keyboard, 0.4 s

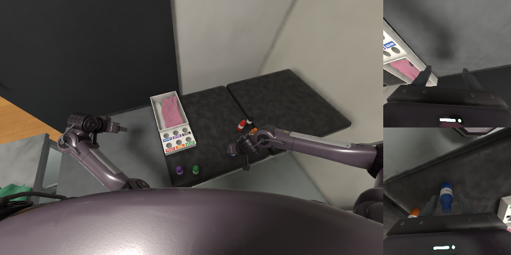R 233 711 284, -2 97 26, -100 0 -7, 50. L -385 605 362, 4 91 42, -100 0 10, 78. Base. Camera 778, 0 85 52, 100 0 0

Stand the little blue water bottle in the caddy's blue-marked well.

R> x3
